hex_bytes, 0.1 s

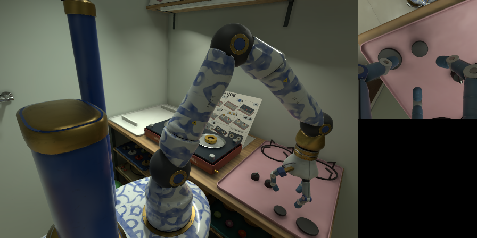R 388 440 456, 0 100 -1, 8 0 100, 69, tips 0 -43 145, 36 22 146, -37 21 145. Base. Camera 527, 2 38 92, 100 -4 0

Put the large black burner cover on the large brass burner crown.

77772D8467F780A773829800800800800800800800800800800800800
